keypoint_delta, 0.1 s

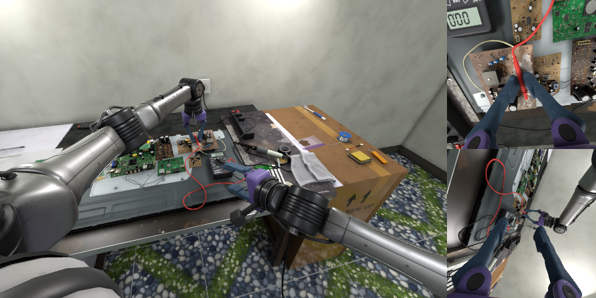R 23 370 360, -56 38 74, -21 -93 32, 50. L -113 453 667, 1 100 -4, -94 -1 -35, 8. Camera 528, 0 61 80, 100 0 0

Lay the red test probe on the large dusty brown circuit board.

L500510499504500502496500498
